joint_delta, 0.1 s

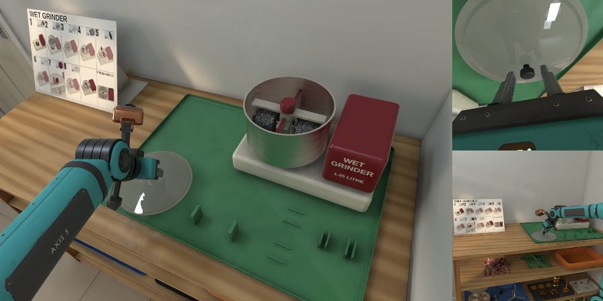R joints -36 -8 114 0 43 0, 558 359 51, 41 29 -86, -59 81 0, 47. Base. Camera 383 -163 667, 43 50 -75, 67 -74 -10

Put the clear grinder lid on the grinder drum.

R500501503500497499500
